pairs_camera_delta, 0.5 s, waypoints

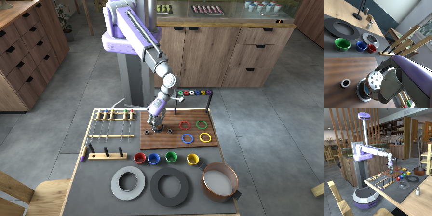R -25 73 961, -3 70 71, -71 49 -51, 47, tips 15 14 122, 25 76 123, 6 77 123, -8 29 64, -17 31 57. Base. Camera 841, 3 -69 -72

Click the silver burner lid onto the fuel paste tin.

position x=+4 y=-1 z=+14 rotation rx=+0.5 ry=+0.3 rz=+0.3 grip=-15 thumb thumb_x=+3 thumb_y=+39 thumb_z=-14 index index_x=-3 index_y=-22 index_z=-4 middle middle_x=-1 middle_y=-21 middle_z=-7 ring ring_x=+0 ring_y=+0 ring_z=-1 little little_x=+1 little_y=+0 little_z=+2 | base forward=+0 left=+0 turn_left=+0.0
